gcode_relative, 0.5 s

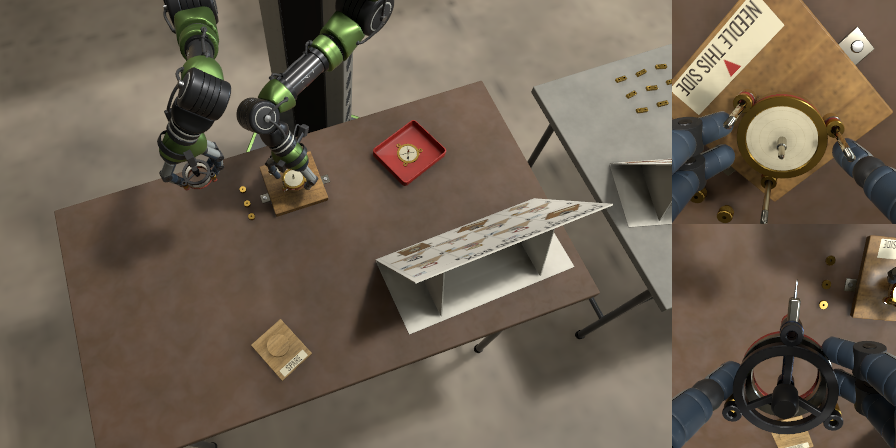R 561 -24 280, 0 0 -100, -71 70 0, 50, tips 0 -34 145, 12 32 147, -12 34 147. L 413 123 67, -2 -1 -100, 24 97 -2, 63, tips 0 40 145, 12 -40 147, -12 -39 146. Base. Camera 1036 419 1341, -38 -12 -92, -27 96 -1

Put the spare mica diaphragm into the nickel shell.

T1 G91 G1 X0.0 Y0.0 Z0.0 A0.0 B0.0 C0.0 S34.9
T2 G91 G1 X-2.3 Y5.4 Z48.2 A0.2 B-0.3 C-0.3 S64.5
